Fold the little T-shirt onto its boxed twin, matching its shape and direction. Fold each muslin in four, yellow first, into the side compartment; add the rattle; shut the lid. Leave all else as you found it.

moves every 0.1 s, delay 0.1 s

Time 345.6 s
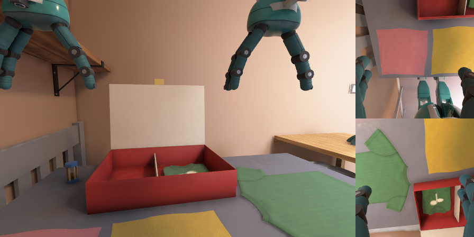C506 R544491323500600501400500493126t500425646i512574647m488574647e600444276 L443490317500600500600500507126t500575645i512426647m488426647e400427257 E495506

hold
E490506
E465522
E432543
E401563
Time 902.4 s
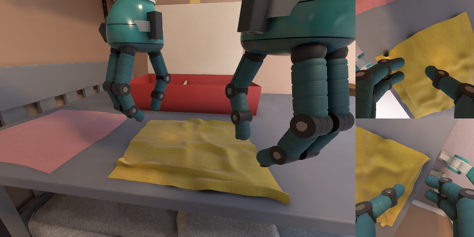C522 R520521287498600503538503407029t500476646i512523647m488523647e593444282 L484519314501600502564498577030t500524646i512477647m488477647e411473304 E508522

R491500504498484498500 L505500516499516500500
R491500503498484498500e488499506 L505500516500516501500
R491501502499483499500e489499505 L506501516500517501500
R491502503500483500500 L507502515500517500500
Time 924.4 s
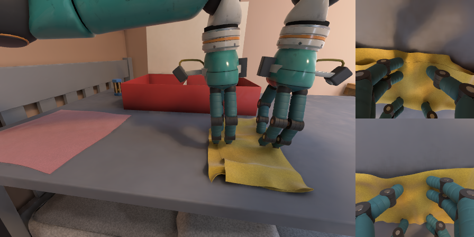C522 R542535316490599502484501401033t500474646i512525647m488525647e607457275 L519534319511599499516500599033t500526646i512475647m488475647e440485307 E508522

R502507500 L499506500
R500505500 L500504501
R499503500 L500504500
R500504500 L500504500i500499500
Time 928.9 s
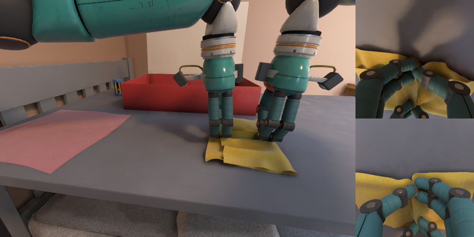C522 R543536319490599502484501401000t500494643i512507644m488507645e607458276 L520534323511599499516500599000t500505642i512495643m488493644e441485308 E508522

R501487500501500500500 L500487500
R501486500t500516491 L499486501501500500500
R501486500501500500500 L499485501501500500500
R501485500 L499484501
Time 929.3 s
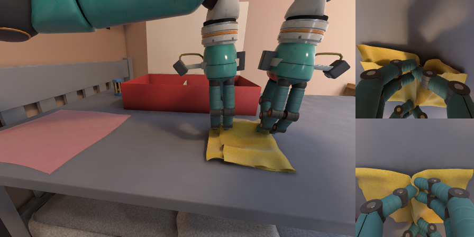C522 R543530319490599504484502401000t500495643i512507644m488506645e608455274 L519528323511599500516498599000t500505642i512495643m488493644e441482308 E508522

R500484500502500499500m500486493 L499484501501499500500
R500483500502500499500 L498483501502499499500
R500483500502500499500 L498483501503500499500
R500482501503500499500i500488495 L498482501503500500500
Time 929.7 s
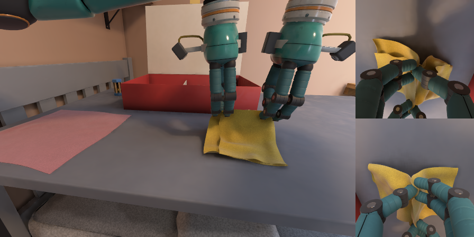C522 R543522319491599507484505401000t500495643i512507644m488506645e608451273 L519521323512599504515495599000t500505642i512495643m488493644e440478309 E508522

R499483501503500499500 L497482502503500500500m500514494
R499483501503500500500 L497482502503500500500
R498483501502501500500 L496483502502499500500i500509496
R498483502502501499500i500487494 L496483502502499500500t500485492
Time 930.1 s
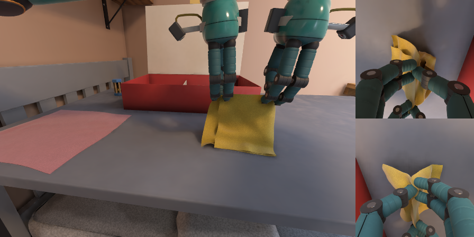C522 R542516320491599511484509402000t500495643i512507644m488506645e608448272 L518514324512599507515491598000t500505642i512495643m488493645e439474309 E508522

R497483502503500499500 L496484503503500500500
R497484502503500500500 L496484503503500499500
R497485502502500500500e498490499 L496485502503499499500
R497486502502500499500 L496486502i500510496
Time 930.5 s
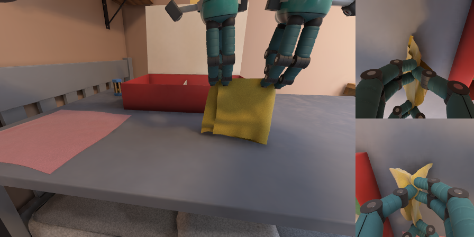C522 R541508321492599515484513402000t500495643i512507644m488506645e608444272 L517507325513599511514487598000t500505642i512495643m488493645e438470310 E508522

R497488502502500499500 L496488503502500500500m500515493
R497490502502501500500 L496490503502500500500
R498490502 L496490502t500485492
R498492501501500500500 L497492501501500500500
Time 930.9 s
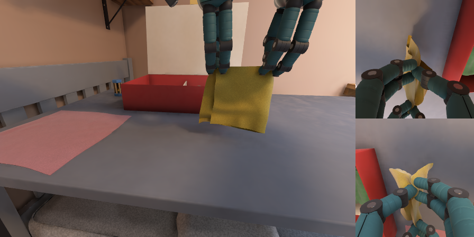C522 R541504324492598518483517403000t500495643i512507644m488506645e608443274 L517502328513598514513484598000t500505642i512495643m488493645e438468312 E508522

R499495501 L498495501
Lt500484491
Li500510495
R500501500
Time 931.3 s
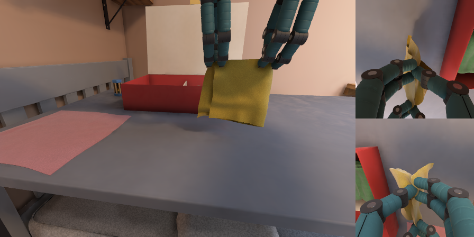C522 R540502325492598519483517403000t500495643i512507644m488506645e608442274 L516500328513598515514483598000t500505642i512495644m488493645e438467312 E508522

hold
hold
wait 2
R500500500
R499497502502500499500 L499497502502500500500
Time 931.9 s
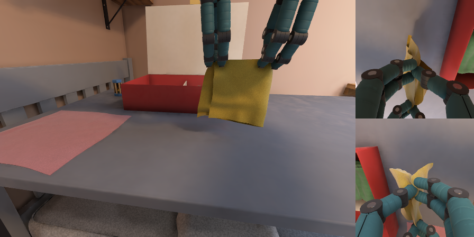C522 R540502325493598519483517403000t500495643i512507644m488506645e607442274 L516500328513598515514483598000t500505642i512495644m488493645e438467312 E508522

R498493504504501499500 L498493504504499500500
R497490505505501499500 L498490505505499500500
R497488506505501499500 L498489506506499500500
R497487508506500498500 L498487509507499500500
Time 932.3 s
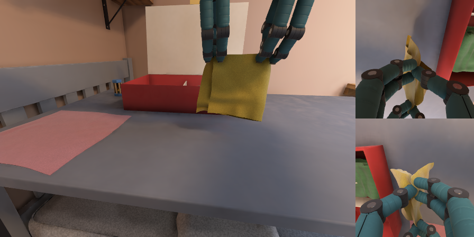C522 R539499327494597524483523404000t500495643i512507644m488506645e606440274 L515497330513597521513477597000t500505642i512495644m488493645e437464312 E508522

R497487509507501498500 L498487510507499500500
R497487511508501498500 L498488512507500500500
R496487513508501498500 L498488513508500499500
R496488514508501498500 L498488514509499499500
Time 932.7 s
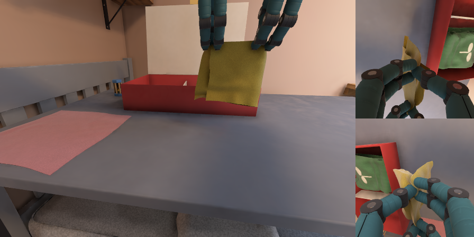C522 R538493331497594535483534407000t500495643i512507644m488506645e604438275 L514491335513594531512467594000t500505642i512495644m488493645e436461312 E508522

R497490515509501498500 L498489515509499499500
R498490517509501499500 L499490517509499499500
R498491518508501499500 L499491518508499499500
R499492519508500499500e495497502 L499492519508499499500
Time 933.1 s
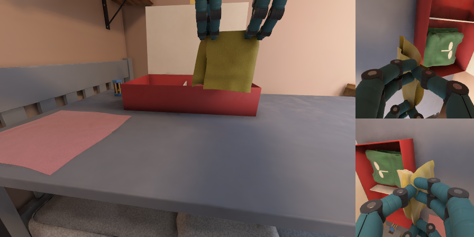C522 R537488338500589546482545412000t500495643i512507644m488506645e602437276 L514487342514589544510455589000t500504642i512495644m488493645e435458312 E508522

R499494519508500499500e495497502 L499494519508500499500
R499494518507501499500e495499503 L499495518507500499500
R499494517506501499500e496500503 L499494518506499499500
R500497515505500499500e497502503 L499497515505499499500
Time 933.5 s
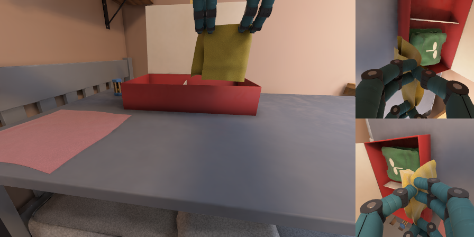C522 R535484344502584555482554418000t500495643i512507644m488506645e598435275 L512483348515584553508446584000t500504642i512495644m488493645e433457309 E508522

R500498513505500499500e498501502 L499498513505500499500
R500499507 L499499508
hold
hold
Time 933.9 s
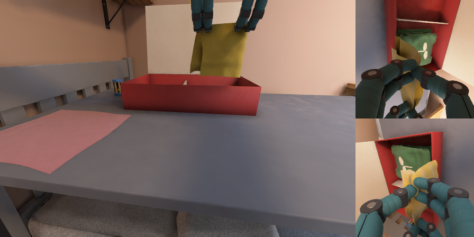C522 R535483349503581559483559421000t500495643i512507644m488506645e597435276 L512482352516581557508442581000t500504642i512495644m488493645e432457309 E508522

hold
hold
hold
B505502503
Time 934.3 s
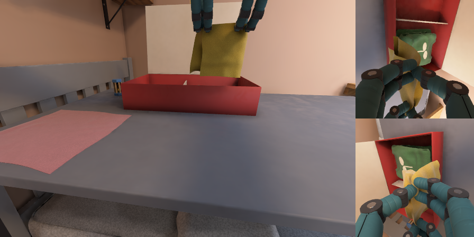C522 R535483349503581559483559421000t500495643i512507644m488506645e597435276 L512482352516581557508441581000t500504642i512495644m488493645e432457309 E508522

B517505511
B531510521
B544514529
R499503505 B551517533
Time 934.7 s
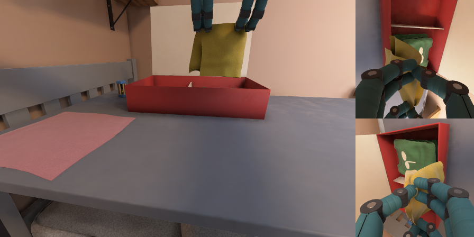C522 R532484357501580560485559421000t500495643i512507644m488506645e595436291 L509482360514580558505441581000t500504642i512495644m488493645e428458317 E508522

B550517533
B544515530
B534511523
B519506513
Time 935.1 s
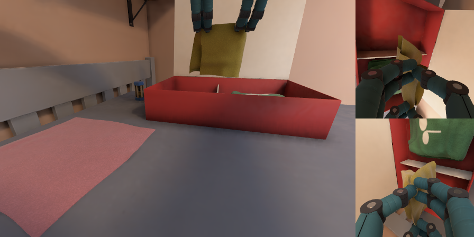C522 R533486357502581559484558420000t500495643i512507644m488506645e597437285 L510484361515581557506442581000t500504642i512495644m488493645e431459315 E508522

hold
hold
hold
hold
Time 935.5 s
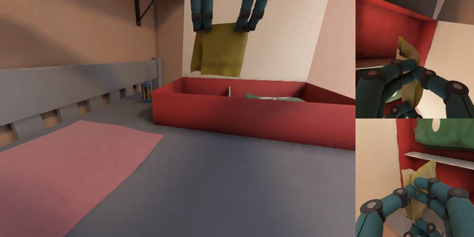C522 R538483348503580559482559421000t500495643i512507644m488506645e600435276 L515482352516581557508441581000t500504642i512495644m488493645e435457310 E508522

hold
hold
hold
hold
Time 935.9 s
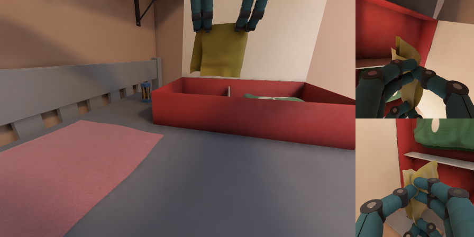C522 R538484349503581559482559421000t500495643i512507644m488506645e600435276 L515482353516581557508441581000t500504642i512495644m488493645e435457311 E508522

hold
hold
hold
hold
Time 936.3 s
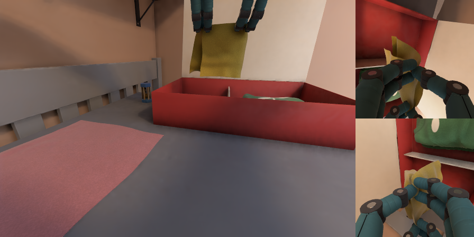C522 R538484350503581559482559421000t500495643i512507644m488506645e600435277 L515482354516581557508442581000t500504642i512495644m488493645e435457311 E508522

hold
hold
hold
hold
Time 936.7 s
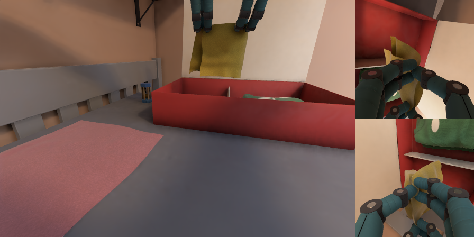C522 R538484350503581559482559421000t500495643i512507644m488506645e600435277 L515482354516581557508442581000t500504642i512495644m488493645e435457311 E508522

hold
hold
hold
hold
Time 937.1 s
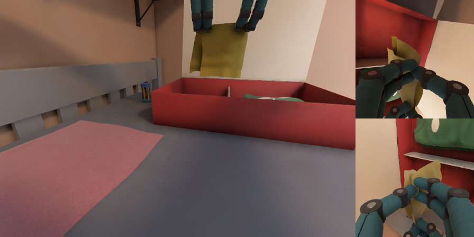C522 R538484350503581559482559421000t500495643i512507644m488506645e600435277 L515482354516581557508442581000t500504642i512495644m488493645e435457311 E508522

hold
hold
hold
hold
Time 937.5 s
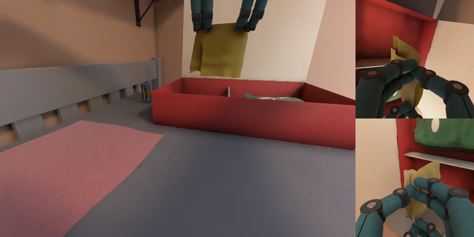C522 R538484350503581559482559421000t500495643i512507644m488506645e600435277 L515482354516581557508442581000t500504642i512495644m488493645e435457311 E508522

hold
hold
hold
hold
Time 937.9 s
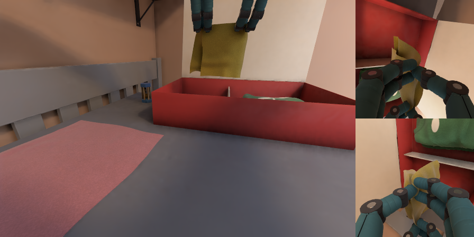C522 R538484350503581559482559421000t500495643i512507644m488506645e600435277 L515482354516581557508442581000t500504642i512495644m488493645e435457311 E508522

hold
hold
hold
R499500501 L500500501
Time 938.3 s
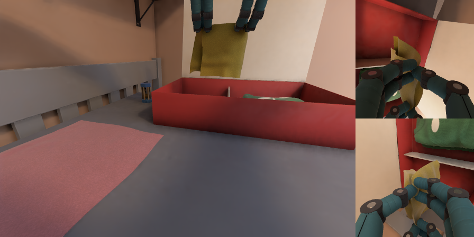C522 R538484350503581559482559421000t500495643i512507644m488506645e600435277 L515482354516581557508442581000t500504642i512495644m488493645e435457311 E508522

R497500506500501500500 L497500506500501500500
R494501511500502500500 L494501512500502500500
R492502514501502500500 L493502515501502500500
R492502514501503500500 L493502516501502500500
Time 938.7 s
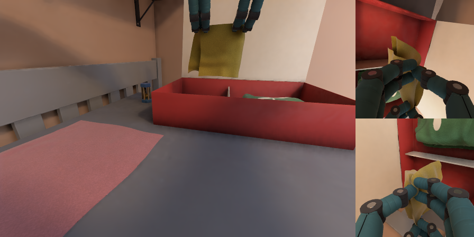C522 R536484353504580559481559421000t500495643i512507644m488506645e596436279 L513482357517581557510441580000t500504642i512495644m488493645e433458311 E508522

R493503514501503500500 L494502515501502499500
R493503514501503500500 L494502515501502499500
R493504514501503500500 L494504516501503500500
R493505515 L494505516501503500500
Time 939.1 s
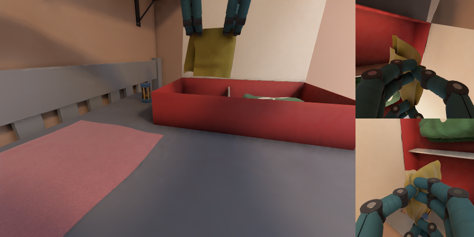C522 R533485360507580560477560423000t500495643i512507644m488506645e590438283 L510483365520580557513440579000t500504642i512495644m488493645e431459311 E508522

R495506515501502500500 L495505515500503500500
R496506514501503500500 L496505515501503500500
R497507513501504500500 L497506515501503499500
R498507513501503500500 L498507515501502499500
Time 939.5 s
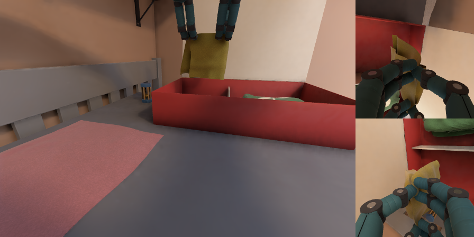C522 R531488366510579560474561425000t500495643i512507644m488506645e585440286 L509486371522579557516440578000t500504642i512495644m488493645e429461310 E508522

R501508513501502500500 L500507514501502500500
R502509513 L502508514501502500500
R504511514500501500500 L503510514500502500500
R504512515 L503511515
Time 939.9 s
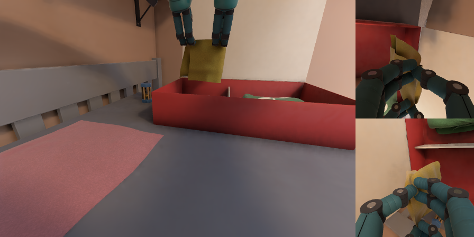C522 R532491371511579561472561426000t500495643i512507644m488506645e582443288 L509489377524579557518439577000t500504642i512495644m488493645e431463311 E508522

R504514515 L504513515
R505516514499500500500 L505515515
R504518512 L504517514
R503518509 L503518511499500500500
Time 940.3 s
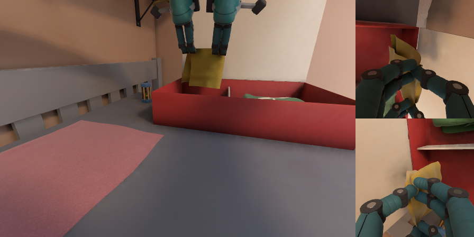C522 R534498378511580560472560425000t500495643i512507644m488506645e579448290 L511496384525579556518439577000t500504642i512495644m488493645e436466311 E508522

R502519505499500501500 L502519507
R501519501498500501500 L501519504499500501500
R500520499497500501500 L500520501498500501500
R499520497497500501500e499506501 L500521498497500501500
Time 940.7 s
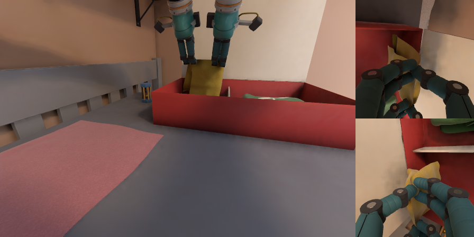C522 R534507379510581557471558423000t500495643i512507644m488506645e579452291 L512504386524581554519442579000t500504642i512495644m488493645e438470311 E508522

R498518495496499502500 L499521496495500501500
R497516492495499502500 L498518493495500501500
R497515488494499502500 L496515489495501502500
R496513485494499501500 L495514486494501502500
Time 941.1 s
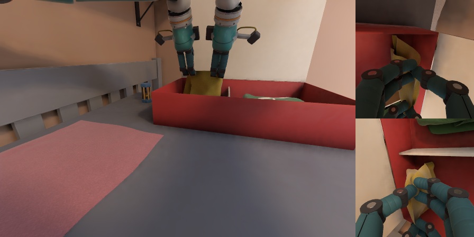C522 R533514376508585552471552420000t500495643i512507644m488506645e579455291 L511511384523584549520447582000t500504642i512495644m488493645e438473311 E508522

R496512484494500502500 L495513485494500502500
R496513485493500502500 L496513484493500502500
R496512486493499502500 L496513485493501502500
R495512486493499502500 L495513486493501502500
